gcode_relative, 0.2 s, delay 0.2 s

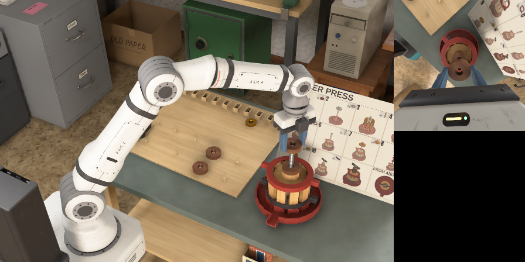R 509 -414 244, 0 -1 -100, 85 -53 0, 53. Base. Camera -603 -826 1303, 63 42 -65, 52 -85 -5

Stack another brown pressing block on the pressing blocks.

G91 G1 X0.1 Y0.1 Z-17.6 A0.0 B0.0 C0.0 S43.0
